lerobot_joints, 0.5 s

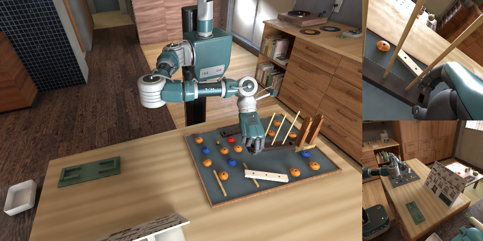R joints 94 31 -93 109 55 -86 89, 558 -19 875, 1 1 -100, 99 -16 1, 24, tips 15 28 123, 23 67 125, 5 67 124, -10 41 57, -22 41 51. Torso joints 563. Base. Camera 980 -398 1444, -74 20 -64, 30 95 -6
{"j1.pos": 93.7, "j2.pos": 31.4, "j3.pos": -93.2, "j4.pos": 109.1, "j5.pos": 55.0, "j6.pos": -86.0, "j7.pos": 89.3, "grip.pos": 25, "thumb_x.pos": 15.2, "thumb_y.pos": 28.2, "thumb_z.pos": 123.4, "index_x.pos": 23.5, "index_y.pos": 66.9, "index_z.pos": 125.0, "middle_x.pos": 5.5, "middle_y.pos": 66.8, "middle_z.pos": 124.4, "ring_x.pos": -10.1, "ring_y.pos": 41.5, "ring_z.pos": 56.7, "little_x.pos": -21.6, "little_y.pos": 40.9, "little_z.pos": 51.5, "t1.pos": 563.4, "forward.pos": 0.0, "left.pos": 0.0, "turn_left.pos": 0.0}

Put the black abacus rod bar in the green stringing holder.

{"j1.pos": 95.7, "j2.pos": 41.4, "j3.pos": -93.2, "j4.pos": 115.8, "j5.pos": 56.6, "j6.pos": -83.9, "j7.pos": 86.0, "grip.pos": 9, "thumb_x.pos": 19.2, "thumb_y.pos": 63.2, "thumb_z.pos": 108.0, "index_x.pos": 21.3, "index_y.pos": 48.2, "index_z.pos": 118.7, "middle_x.pos": 5.1, "middle_y.pos": 49.3, "middle_z.pos": 117.2, "ring_x.pos": -10.1, "ring_y.pos": 43.5, "ring_z.pos": 55.7, "little_x.pos": -21.6, "little_y.pos": 41.9, "little_z.pos": 50.5, "t1.pos": 565.1, "forward.pos": -0.1, "left.pos": -0.2, "turn_left.pos": 0.0}
